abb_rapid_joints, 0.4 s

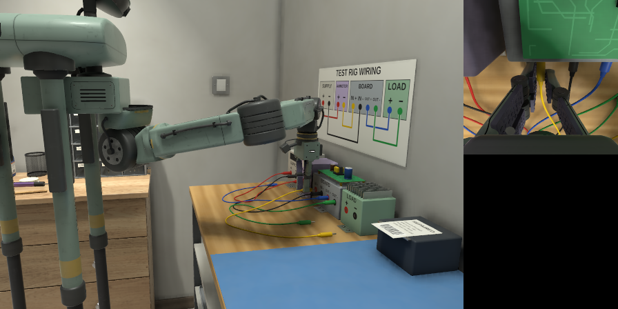R joints 36 103 -89 94 103 -90 56, 749 108 879, 0 0 -100, 3 -100 0, 11. Torso joints 618. Base. Camera 343 -918 1194, 16 97 -19, 99 -16 0
MoveAbsJ [36.2,102.6,-88.8,94.3,102.6,-90.4,56.2], vmax, fine, tool0;
g_MoveTo 10.7;
Set_torso [618.1];
Set_base [0.0,0.0,0.0];

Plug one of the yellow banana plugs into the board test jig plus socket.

MoveAbsJ [35.2,102.3,-89.0,92.2,102.2,-90.7,55.1], vmax, fine, tool0;
g_MoveTo 0.0;
Set_base [0.2,0.0,0.0];
